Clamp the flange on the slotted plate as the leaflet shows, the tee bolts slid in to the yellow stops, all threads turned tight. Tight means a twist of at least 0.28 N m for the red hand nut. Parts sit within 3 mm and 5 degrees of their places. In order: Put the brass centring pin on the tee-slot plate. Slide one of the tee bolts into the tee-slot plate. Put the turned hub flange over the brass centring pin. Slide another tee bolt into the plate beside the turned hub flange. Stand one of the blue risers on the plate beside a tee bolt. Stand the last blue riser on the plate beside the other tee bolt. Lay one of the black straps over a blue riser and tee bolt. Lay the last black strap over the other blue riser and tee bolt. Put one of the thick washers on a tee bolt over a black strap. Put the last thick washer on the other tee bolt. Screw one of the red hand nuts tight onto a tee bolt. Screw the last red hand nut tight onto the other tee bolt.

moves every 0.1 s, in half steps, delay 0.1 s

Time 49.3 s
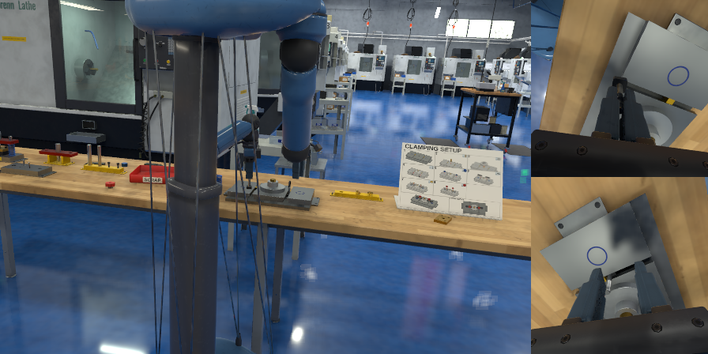C515 R541621689500600501448501415038e528575611 L488625688502600502506498600009e432585632

R552500408498562500500
R552500408500562500500
R552502408500564500500
R552502408498564500500
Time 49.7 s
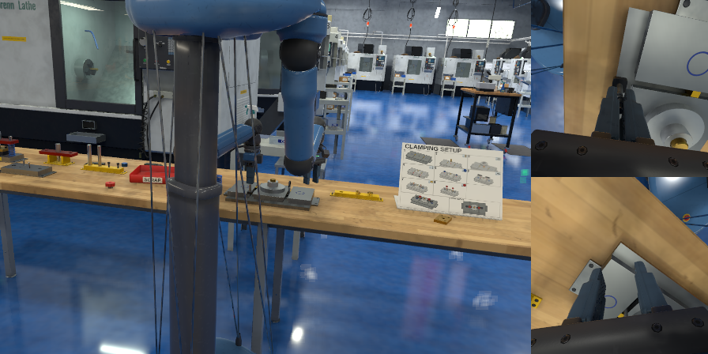C515 R554621666500600501412501453038e529583591 L489627684500600499521501598009e432585632

R552500408498562500500
R552500410498562500500 L500500500
R552500410498562500500
R552500410500562500500
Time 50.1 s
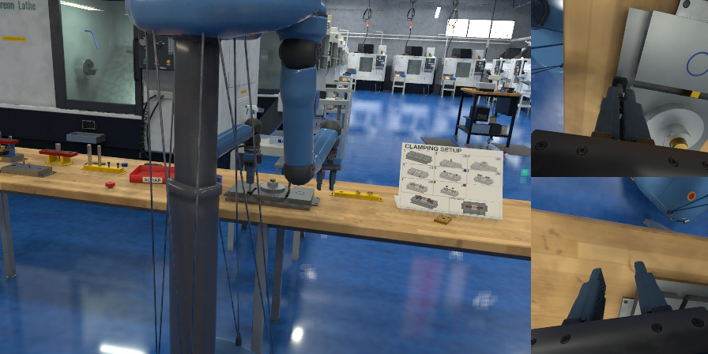C515 R564621649500600501400500494038e528585581 L489627684500600499521501598009e432585632

R552500410500562500500
R552500410498562498500
R552500410498560498500
R544500420498554500500
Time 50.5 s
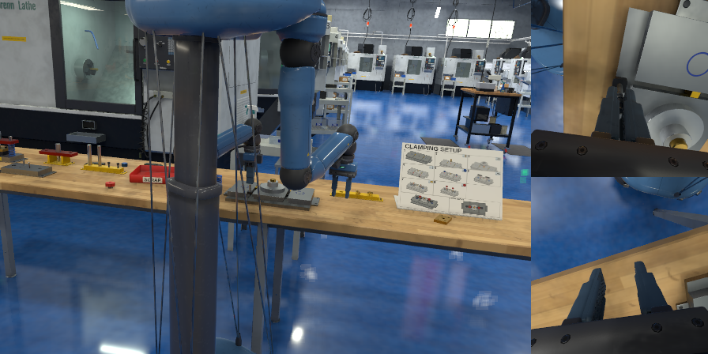C515 R575621629500600501409500540038e524586572 L489627684500600499521501598009e432585632

R535500440498540500500
R522500465500524498500
R509500486500510498500
hold
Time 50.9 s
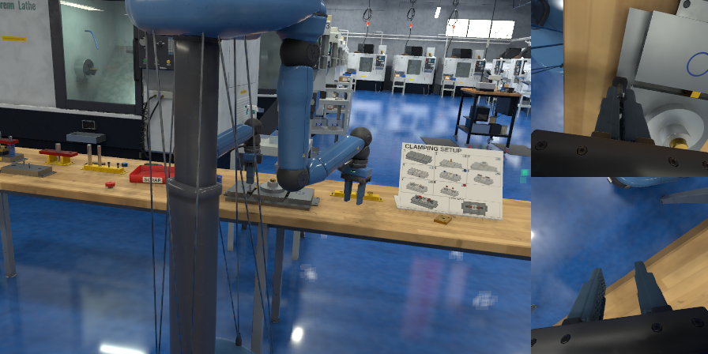C515 R583621615500600501426500567038e522586569 L489627684500600500521501598009e432585632

R500500502498500500500
hold
R500498500
hold
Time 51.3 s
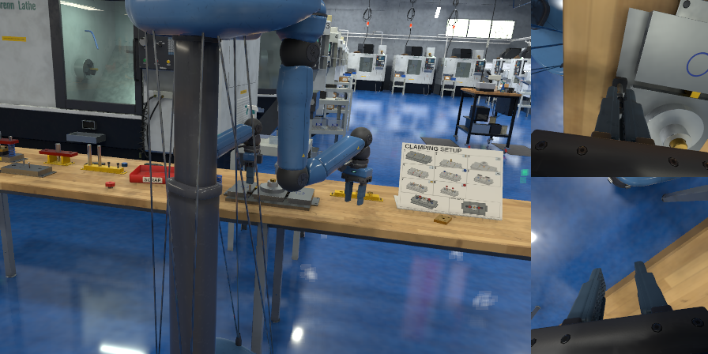C515 R583621615500600500426500568038e522586569 L489627684500600500521501598009e432585632

hold
L500498500
R500500500
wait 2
L500516506500502500500
L500534510500504498500
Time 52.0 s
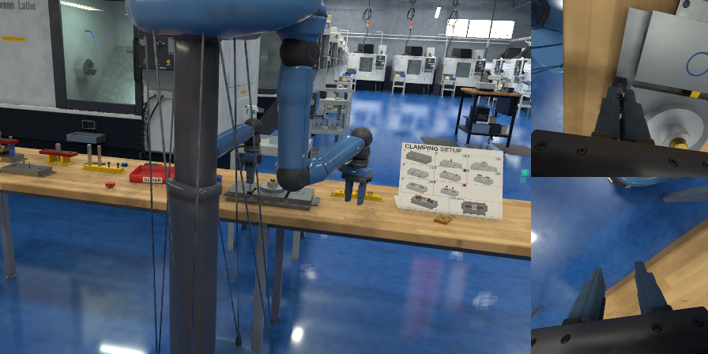C515 R583621615500600500426500568038e522586569 L489629685500600499522501598009e432585632

L500536508
L500526508
L501514514
L503504522
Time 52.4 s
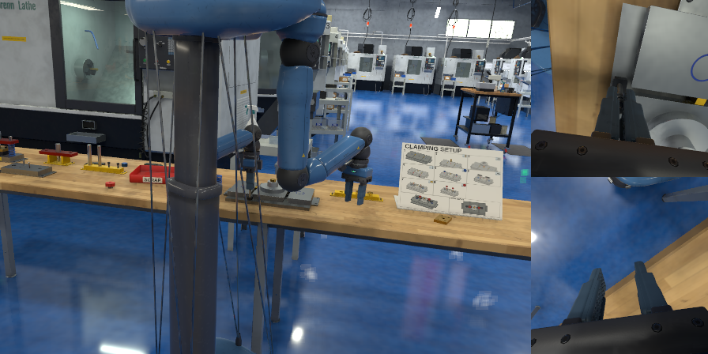C515 R583621615500600500426500568038e522586569 L489635687501600499523501597009e432585632

L507498530
L510498540
L510496546
L510496550
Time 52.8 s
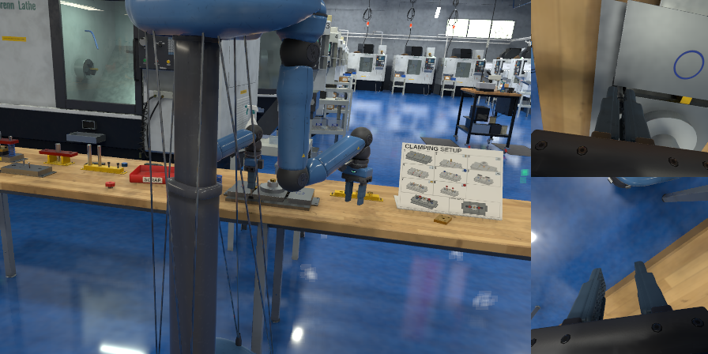C515 R583621615500600500426500568038e522586569 L491635694501600499523501597009e436586635

L512496553
L512496553
L512496549502500500500
L510496544
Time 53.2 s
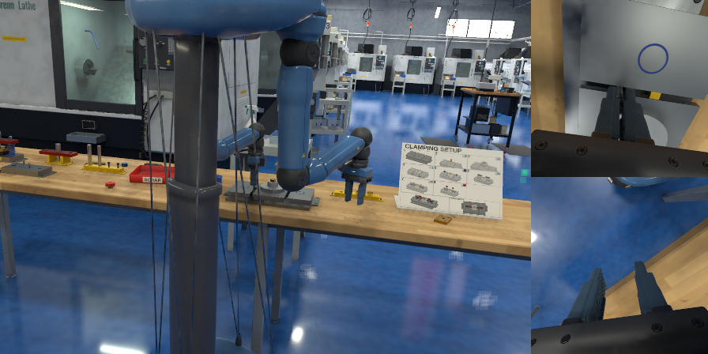C515 R583621615500600500426500568038e522586569 L494635705500600499523501597009e443586643

L508496536
L505496526
L503496514
L502494504
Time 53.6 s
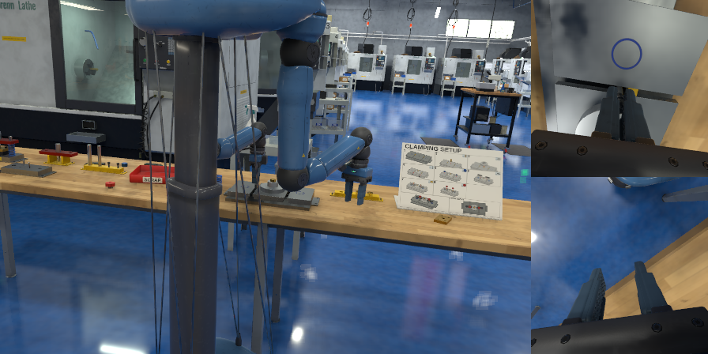C515 R583621615500600500426500568038e522586569 L495635712500600499523501597009e448585649

hold
hold
L502496502502500500540
L500496502502500500540
L500496502500500498540
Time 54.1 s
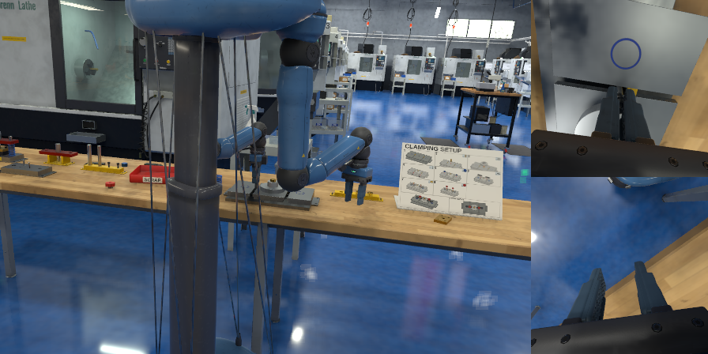C515 R583621615500600500426500568038e522586569 L495635712500600499523501597009e448585649

L500496502500500498540
L502496502502500500540
L500500498502500500529
L500502498500500500500
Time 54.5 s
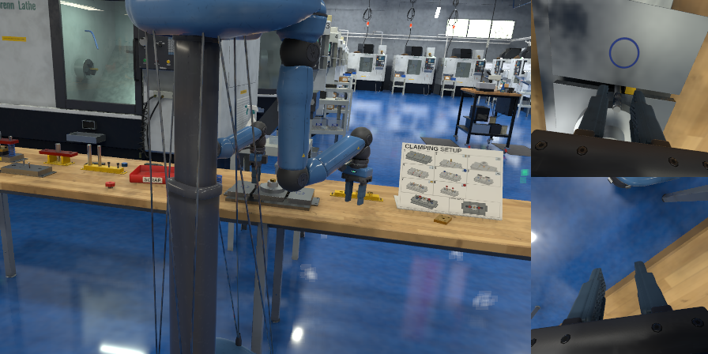C515 R583621615500600500426500568038e522586569 L496634713500600500523500597037e448585649

hold
L500494500
L500474500
L496454502500498500500
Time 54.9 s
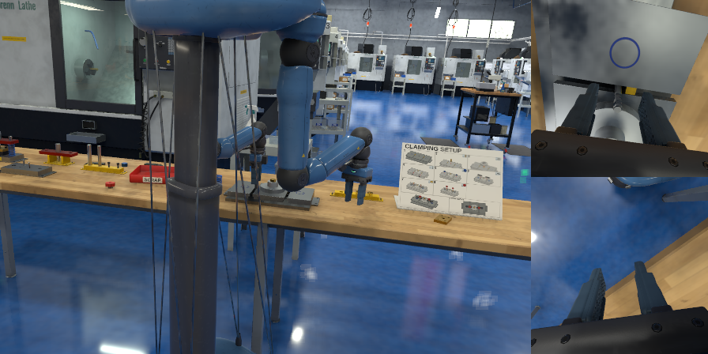C515 R583621615500600500426500568038e522586569 L495634713500600500523500597052e448585650

L480456509500490500500
L461470520500478500500
L438484535500462500500
L418492546500452500500
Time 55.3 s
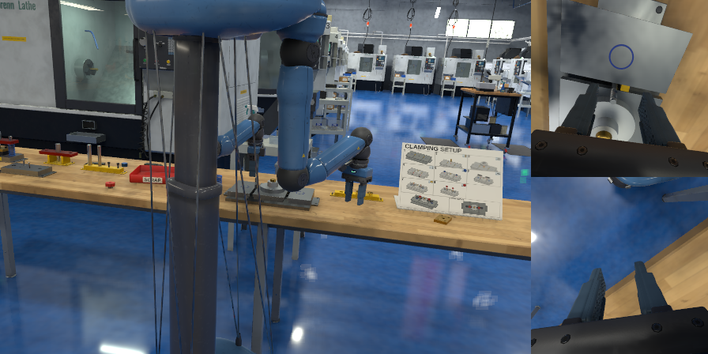C515 R583621615500600500426500568038e522586569 L491626715500600500514500599052e448585650

L408496552500446500500
L406496552500444502500
L406496552500446502500
L406496552500446502500
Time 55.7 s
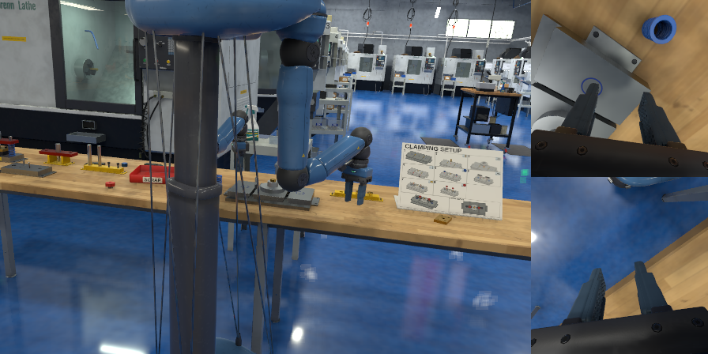C515 R583621615500600500426500568038e522586569 L469624727501600500470500595052e445585654

L406496552500444502500
L406498552500444502500
L406498552500446502500
L406496552500446502500
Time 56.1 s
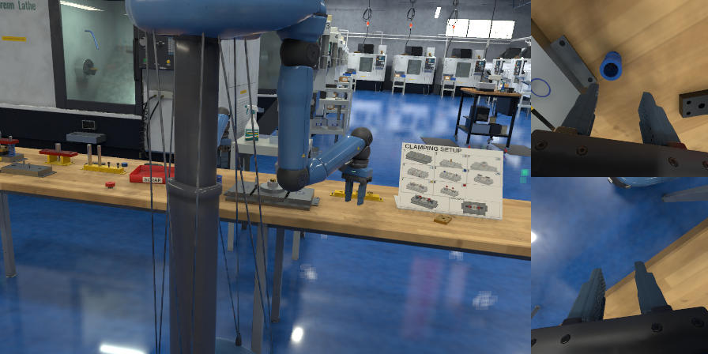C515 R583621615500600500426500568038e522586569 L451624737501600500437501578052e443584660

L406494552500444500500
L408496552502444500500
L406496552502446502500
L406496552500446502500
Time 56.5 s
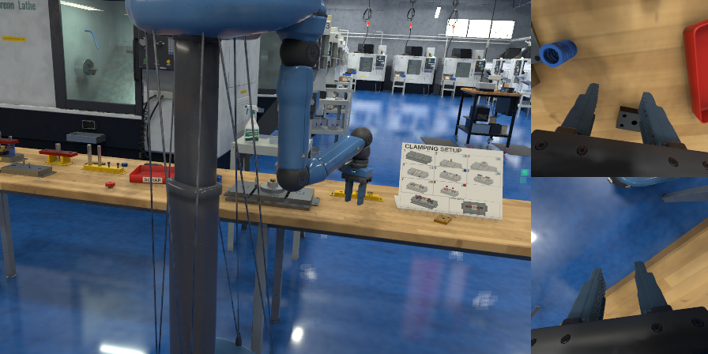C515 R583621615500600500426500568038e522586569 L431623749501600500411501545052e438581671

L408494552500446502500
L408494552500446502500
L408496552500446500500
L412496550500448500500
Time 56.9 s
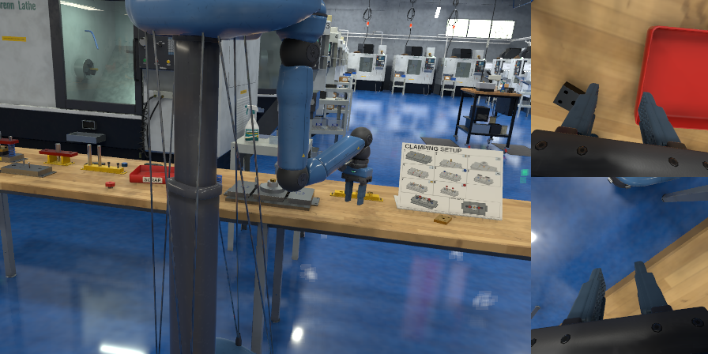C515 R583621615500600500426500568038e522586569 L408622762500600499400500500052e427572688

L430496539502458502500
L451496528502470502500
L477496513
L492498502500496500500
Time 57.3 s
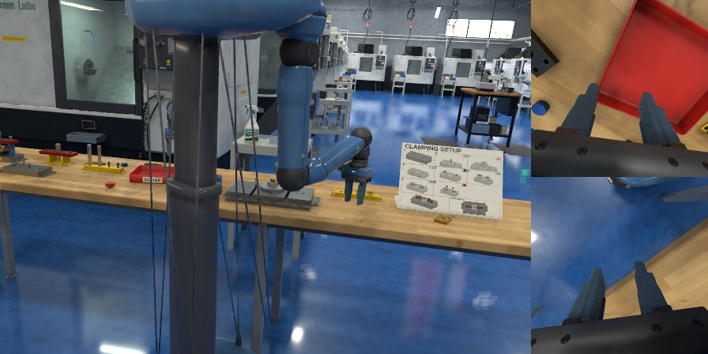C515 R583621615500600500426500568038e522586569 L394622769500600500404500473052e422566694

hold
L502498500
hold
L500500500 B498503497
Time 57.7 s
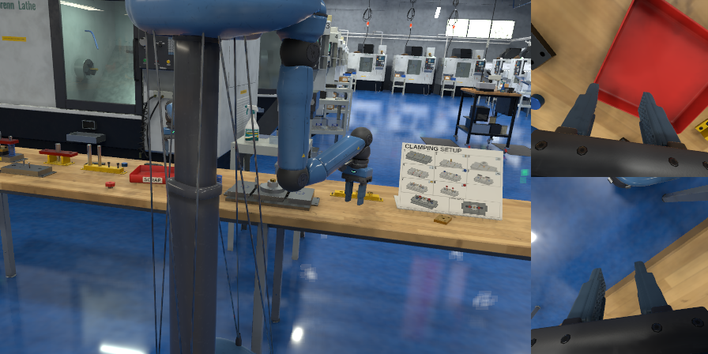C515 R583621615500600500426500568038e522586569 L393621770500600500404500471052e421565695

B495508491
B491513484
B487517478
B484522472
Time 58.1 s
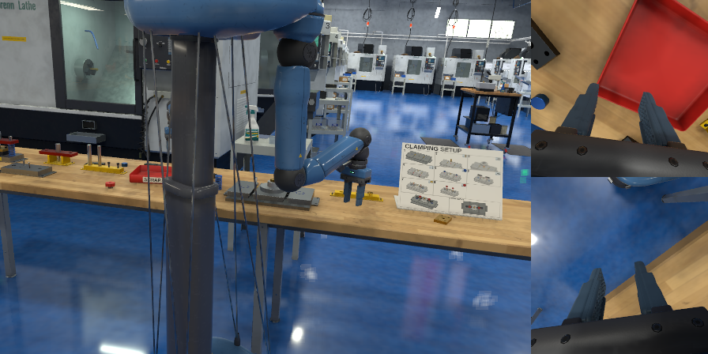C515 R581621612500600500428500569038e518586568 L395621772500600500404500474052e420565697

B481527466
B479530462
B477532459
B476535456
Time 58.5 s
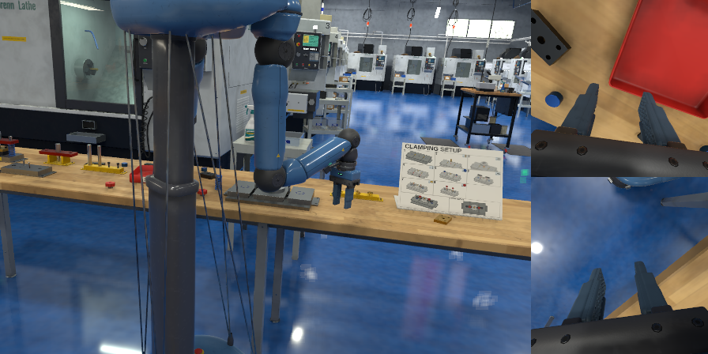C515 R568621603500600500435500576038e502586565 L400621780500600500401500483052e417565703

B475537454
B475538452
B475538452
B475537453
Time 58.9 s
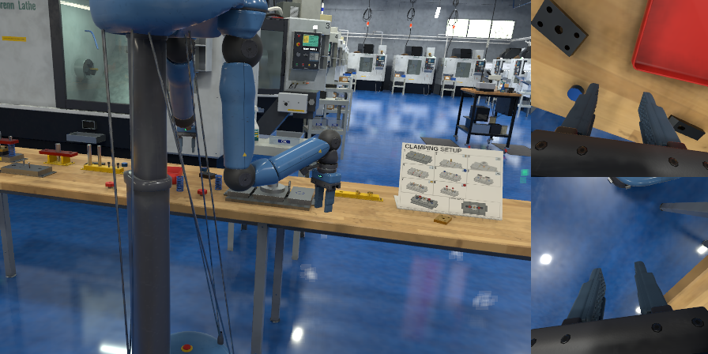C515 R550621592500600500447500585038e479586564 L408621791500600500400500497052e415565712

B475536455
B476534457
B478531460
B481527464
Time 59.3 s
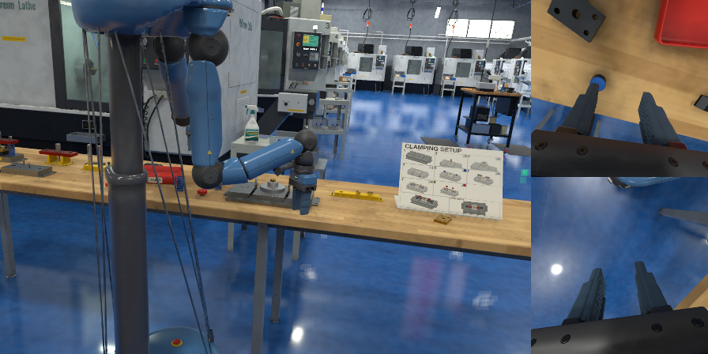C515 R528621583500600500461500592038e451586566 L418622802500600500401500513052e413565724

B484523470
B486519476
B489515481
B493510487
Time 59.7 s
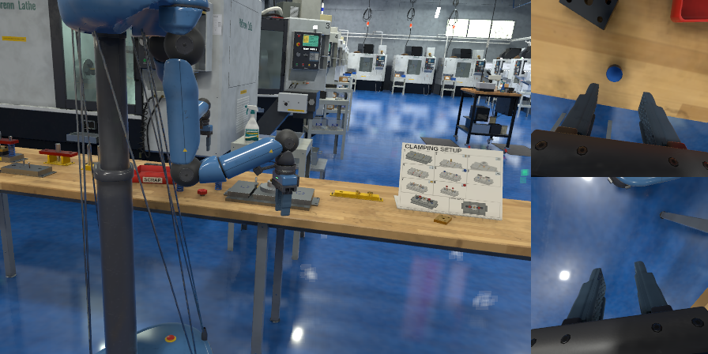C515 R516621580500600500468500595038e441586569 L425622807500600499402500521052e413565728

B497504494
hold
hold
hold
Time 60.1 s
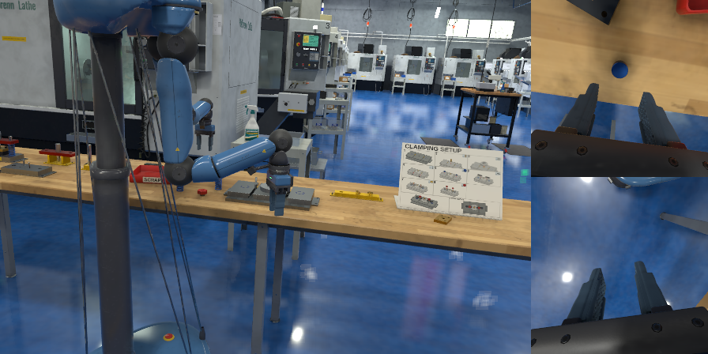C515 R512621579500600500470500596038e437586570 L427622808500600499403500523052e413565730

hold
hold
hold
R500506500e500506500 L498506500e500506500
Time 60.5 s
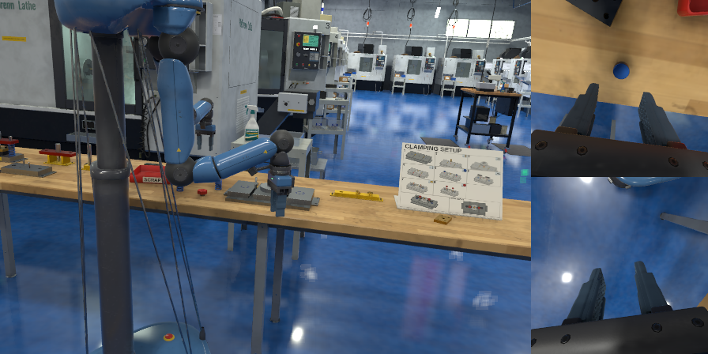C515 R513621578500600500470500596038e437586569 L427621808500600500403500523052e413565729

R500520500e500520500 L500520500e500520500
R500536498e500536500 L502536498e500534500
R500548500e498542500 L502546500e500542500
R500550500e498542500 L500548500e500542500
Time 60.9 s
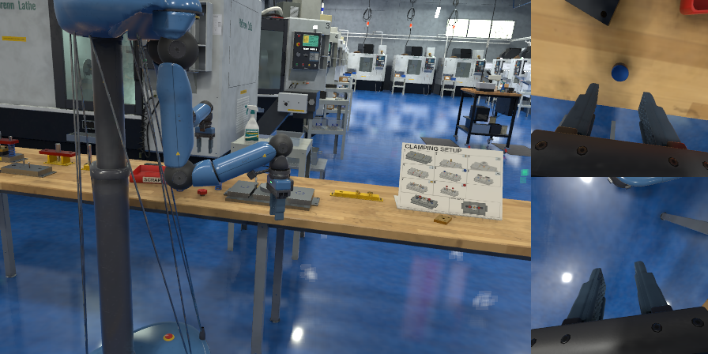C515 R512625578500600500470500595038e437590569 L427626808500600500403500523052e413569729

R500544500e498540500 L500544500e500542500
R500540500e500540500 L500540500e500540500
R500534500e502540500 L500532500e500540500
R500520500e504534500 L500518500e500534500
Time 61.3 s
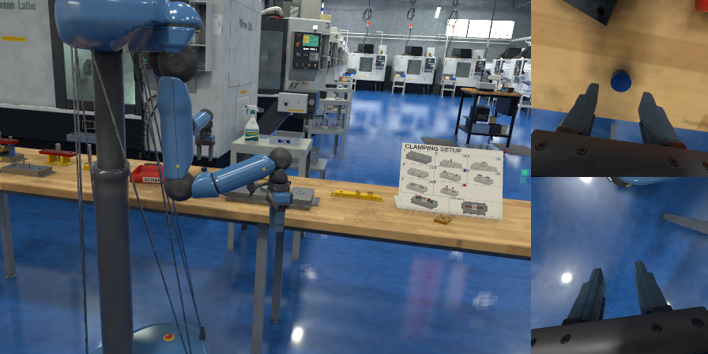C515 R513636578500600500470500596038e436599569 L427637808500600499403500523052e413578729

hold
hold
hold
hold
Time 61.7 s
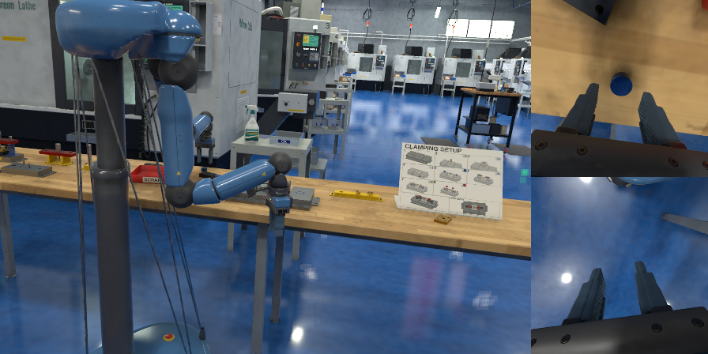C515 R513638579500600500470500595038e437604569 L427639808500600500403500523052e413583729

hold
L498522496
L496544494
L496550496
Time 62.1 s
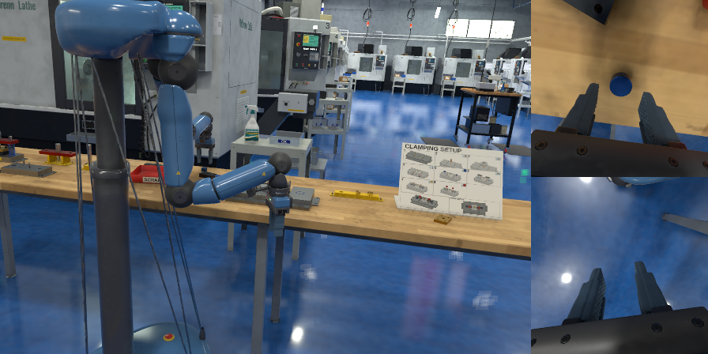C515 R513638578500600500470500595038e437603569 L427641808500600500403500523052e413583729

L498542500
L500524500
hold
hold
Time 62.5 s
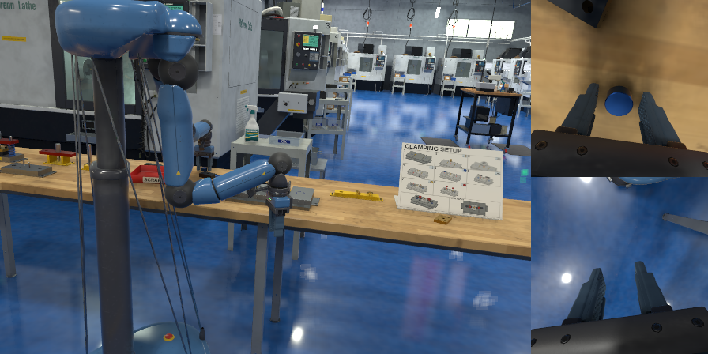C515 R513638579500600500470500596038e437604569 L426649807500600499403500523052e413583729

hold
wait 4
L500498498500500500469
hold
L500500500
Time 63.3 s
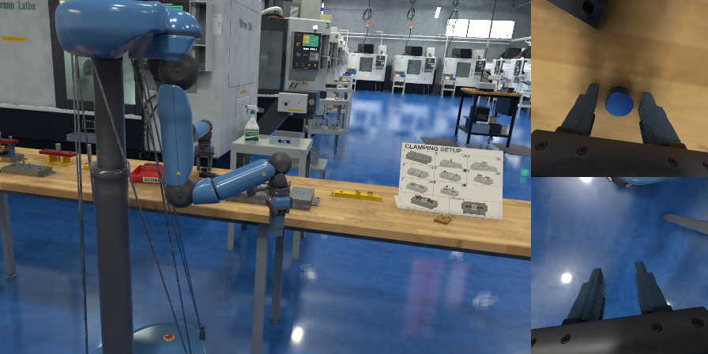C515 R513638579500600500470500595038e437604569 L427649807500600500403500523052e413583729

hold
hold
hold
hold
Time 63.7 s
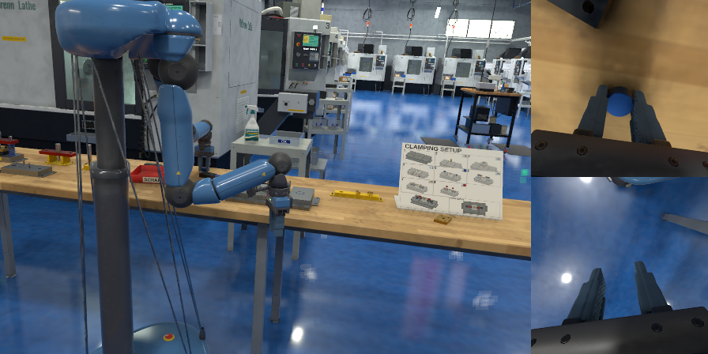C515 R513638578500600500470500596038e437604569 L427649807500600500403500523031e413583729

hold
L506488496
L513466487
L527444475
L542428460
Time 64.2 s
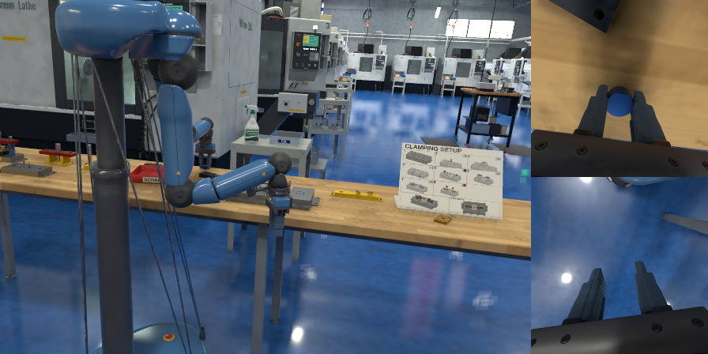C515 R513638579500600500470500595038e437604569 L429644805500600500403500523031e413584727

L554422452500500500500
L558424447
L563434443502500498500
L571448439510500496500
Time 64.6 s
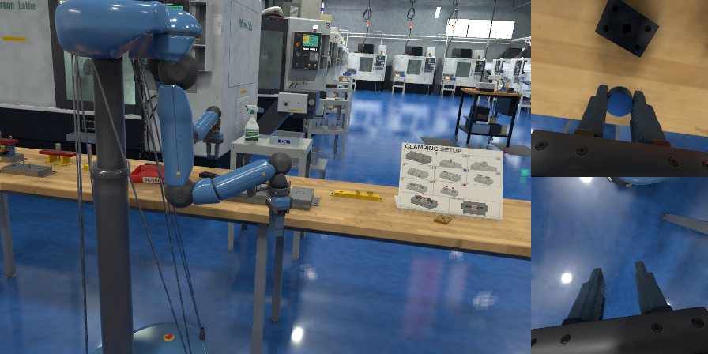C515 R513638578500600500470500596038e437604569 L440628795500600501403500523031e417588721

L577464434512500495500
L581480430510500494500
L583494428508500494500
L583500428506500492500
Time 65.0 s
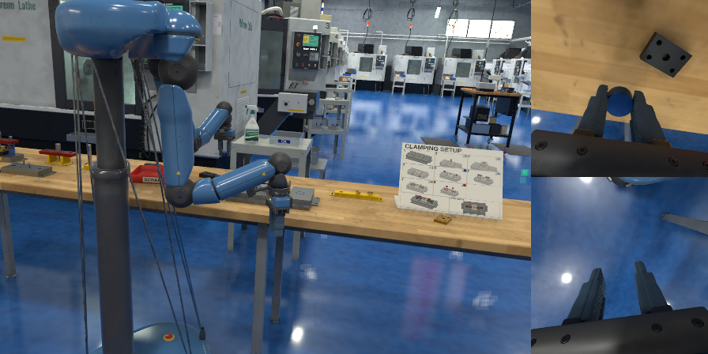C515 R513638578500600500470500595038e437604569 L458621780504599509403502523031e421593710

L585500428504500492500
L583500428500500494500
L583500426
L583500426496500496500
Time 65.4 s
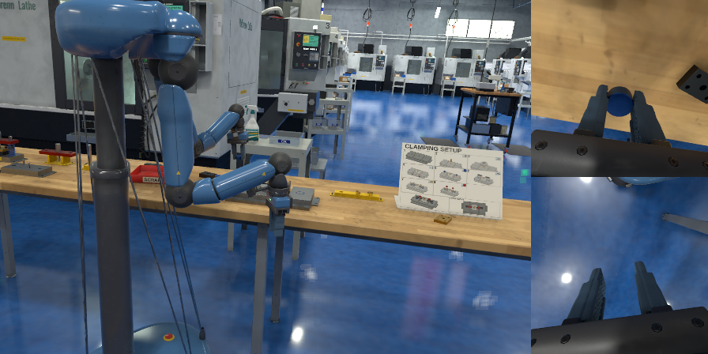C515 R513638579500600500470500595038e437604569 L478621762509599511403506523031e426596700

L583500426
L581500426496500496500
L581500426496500498500
L581500426494500502500
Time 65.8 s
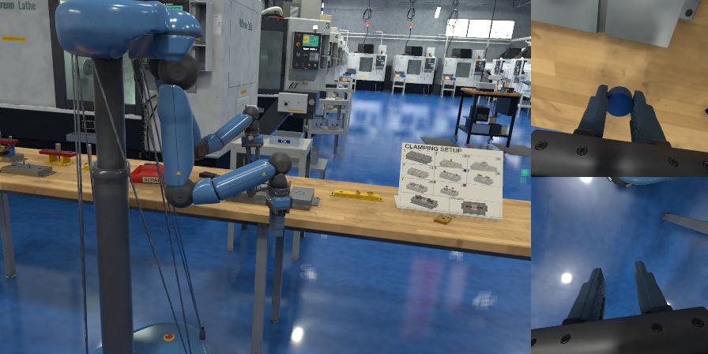C515 R513638578500600500470500595038e437604569 L497621745510599509403508523031e433595695

L579500424492500504500
L579498426492500504500
L579498426492500506500
L581500424492500506500
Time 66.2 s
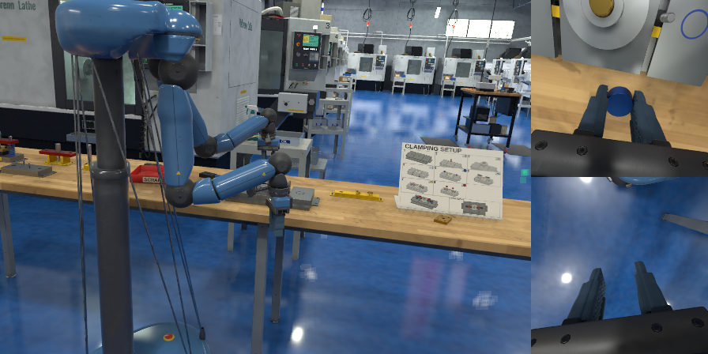C515 R513638579500600500470500595038e437604569 L514622729505600503403505522031e444591693

L579500424494500506500
L579498426496500506500
L579498426496500506500
L579498428498500502500
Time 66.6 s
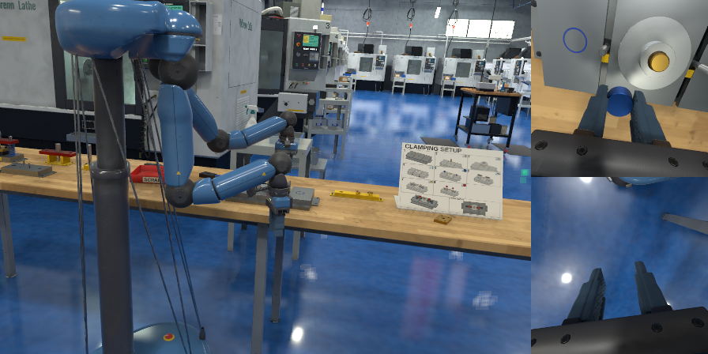C515 R513638578500600500470500596038e437604569 L532622712500600500402500522031e458583689

L571502437
L554510450
L535510468
R498498500 L514504489
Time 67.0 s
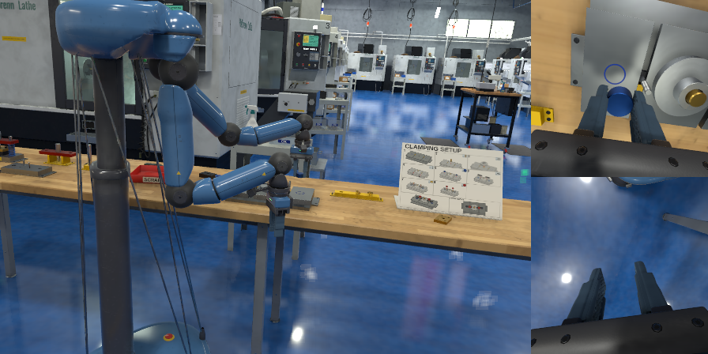C515 R513638578500600500470500596038e437604569 L544623701500600500402500522031e467576685

L500500500
hold
hold
hold
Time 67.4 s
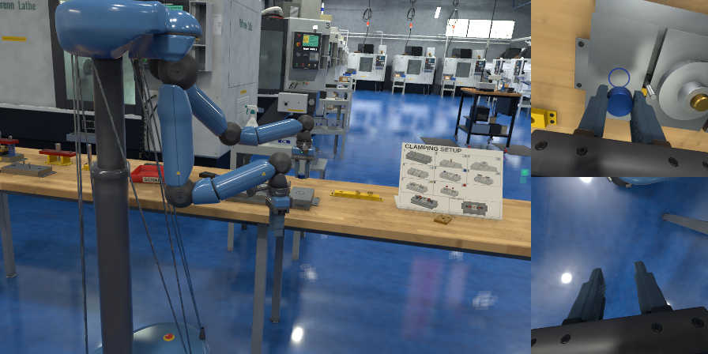C515 R513638578500600500470500595038e437604569 L544624701500600500402500522031e467576685

L502516500
L502536500
L500546502
L500548502
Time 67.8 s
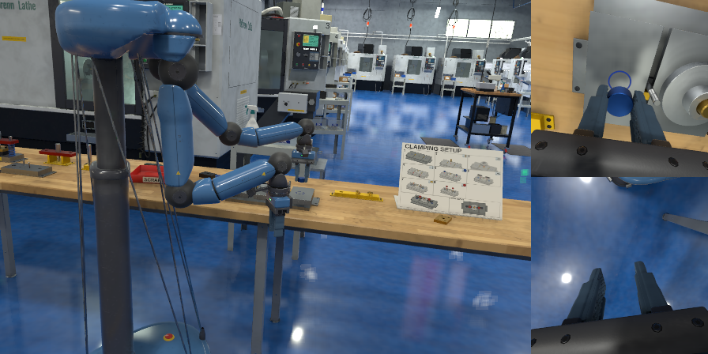C515 R513638578500600500470500596038e437604569 L545629701500600500402500522031e467577685

L500546500
L500542500
L500532500
L500522500
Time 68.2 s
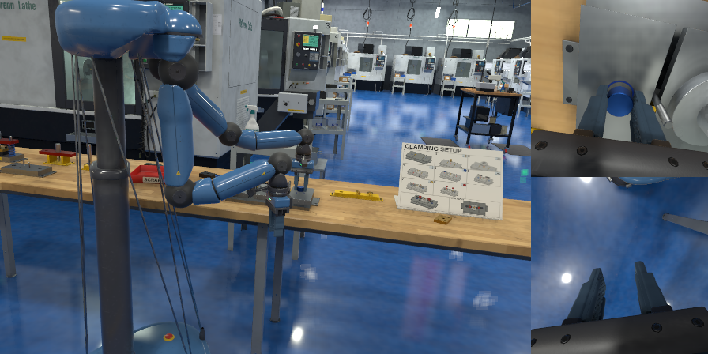C515 R513638578500600500470500595038e437604569 L545639701500600500402500522031e466577685

L500512500
hold
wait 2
L498504500500500500513
hold
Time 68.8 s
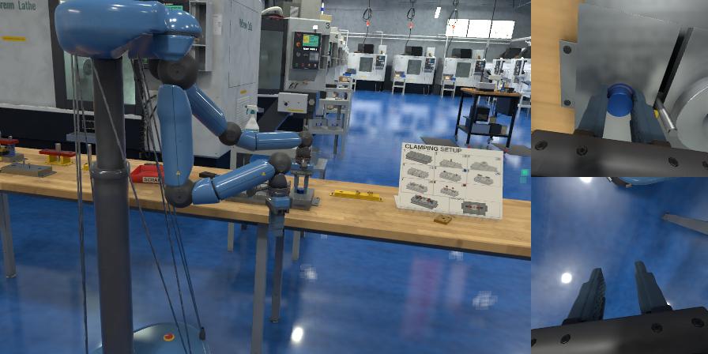C515 R513638578500600500470500595038e437603569 L545640701500600500402500522031e467577685

hold
hold
hold
hold
L500486500
